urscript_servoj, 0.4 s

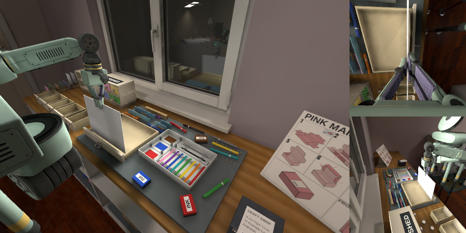R joints -103 110 68 115 59 105 71, 502 246 231, -10 -2 -100, -100 1 10, 2. Torso joints 584. Base. Camera 207 -396 563, 67 51 -54, 61 -79 0
servoj([-1.7991, 1.9226, 1.1891, 2.0109, 1.0345, 1.8277, 1.2438])
rq_move(252)
set_torso([0.584])
set_base([0.000, 0.000, 0.0000])

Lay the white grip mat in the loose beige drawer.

servoj([-1.8223, 1.9122, 1.1923, 2.0738, 1.0527, 1.8086, 1.2180])
rq_move(255)
